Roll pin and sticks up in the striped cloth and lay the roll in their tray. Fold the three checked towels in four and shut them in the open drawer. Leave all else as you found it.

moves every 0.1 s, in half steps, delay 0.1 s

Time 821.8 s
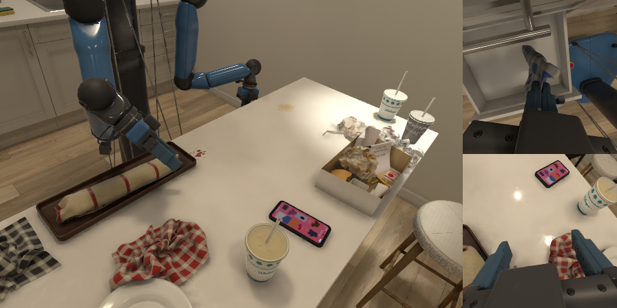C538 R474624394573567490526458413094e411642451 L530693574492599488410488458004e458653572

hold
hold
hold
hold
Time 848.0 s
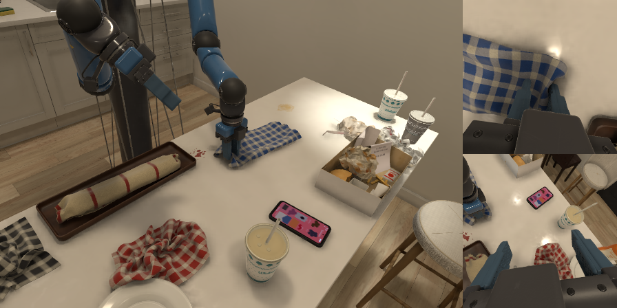C538 R474583394573567490526458413094e411601451 L512656444507600500428505431037e484594520

hold
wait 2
R498506506500500504495 L500482500
R497516512498500508500 L500462500
R497528520499500514500 L500448502500504500500
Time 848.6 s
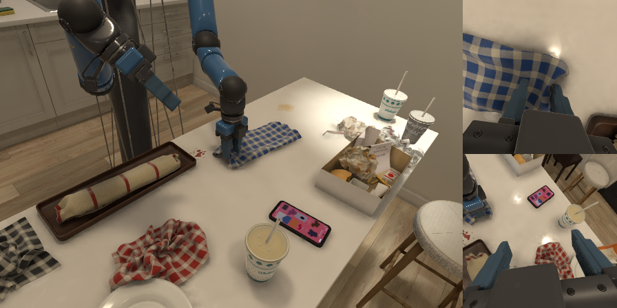C538 R474584395571569489528458413094e411601452 L512652444507600499428505431036e484594520

R500536530497500518500 L502440506500508498500
R502542538495500520495 L511442517498518496500
R504546544495498520500 L520448535496526496500
R509548550493496522495 L531454552494530496500
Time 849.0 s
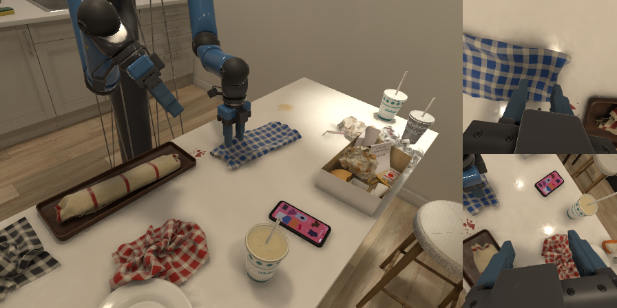C538 R474594402561578488534460415084e412604460 L514640448509600496419505441036e484597524

R511548551493496522500 L537460562496532496500
R513544549495496522495 L538470564496532496500
R514540545495496520500 L535478558496530496500
R516536543495494516495 L533486554500530496500
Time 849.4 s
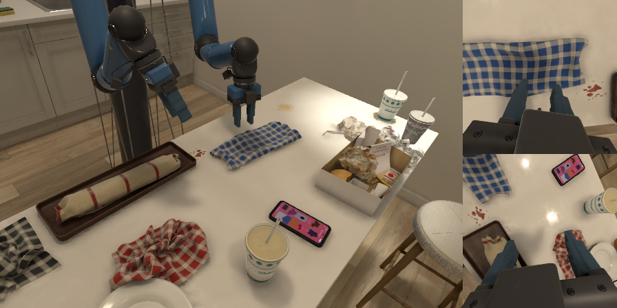C538 R477604413547587485543463418074e414607468 L522632461510599489408505462036e485602535

R516532539497494512500 L531490550502532496500
R516532539499494510495 L531492548502532494500
R518530539499494510500 L529492549502530494500
R518530539499494510495 L529492549502530496500
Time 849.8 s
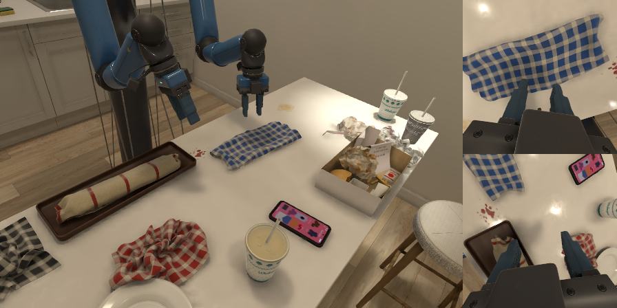C538 R481611422540590485550465421064e414608474 L529630472511599488402509485036e485605542

R518528539499494510500 L531494548502530496500
R520528537499494510495 L531494548500530494500
R520528537499494510500 L529494547500532494500
R518526537499494510495 L529494547502532494500
